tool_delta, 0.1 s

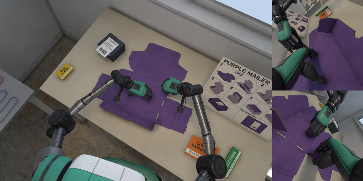R 166 1141 428, 10 98 19, -90 0 44, 18, tips 15 27 124, 21 60 126, 4 61 125, -12 61 122, -28 90 109. L 7 1181 411, 3 100 2, -97 3 23, 95, tips 15 8 124, 21 -101 125, 4 -102 126, -12 -101 122, -28 -101 104. Base. Camera 1197, -1 93 36, 100 1 0

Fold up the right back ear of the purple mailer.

R498500502500500500492t500504500i500494500m500495500r500495500l500500500 L502504520497502500485t503493501i500500500m500505501r500500500l500500500 B500500500
